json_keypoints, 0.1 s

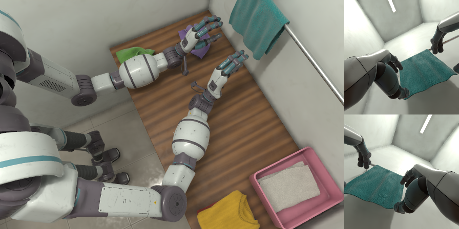R 807 -24 300, 96 19 20, -20 -3 98, 70, tips 21 13 153, 30 103 155, 6 103 155. L 798 147 295, 97 -12 20, 20 -2 -98, 70, tips 21 -13 153, 30 -103 155, 6 -103 154. Base. Camera 346 -388 1148, 13 30 -94, 91 -41 0
{"right": {"points": [691.2, -46.8, 276.6, 815.4, -22.7, 256.3, 797.8, -25.9, 344.5], "thumb": [21.3, 12.7, 153.3], "index": [29.7, 103.1, 154.6], "middle": [5.9, 103.2, 154.5]}, "left": {"points": [681.2, 160.7, 271.6, 806.8, 145.7, 251.4, 789.2, 147.4, 339.3], "thumb": [21.2, -13.0, 153.1], "index": [29.9, -103.1, 154.5], "middle": [5.6, -103.1, 154.3]}, "base": [0.0, 0.0, 0.000]}

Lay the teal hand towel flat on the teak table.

{"right": {"points": [707.3, -42.7, 265.2, 832.8, -19.7, 253.4, 809.4, -23.6, 340.3], "thumb": [21.3, 12.5, 153.3], "index": [29.6, 103.3, 154.6], "middle": [5.9, 103.3, 154.6]}, "left": {"points": [695.8, 163.1, 258.9, 822.4, 146.9, 246.6, 799.2, 149.6, 333.5], "thumb": [21.2, -12.8, 153.1], "index": [29.8, -102.6, 154.5], "middle": [5.6, -103.2, 154.3]}}
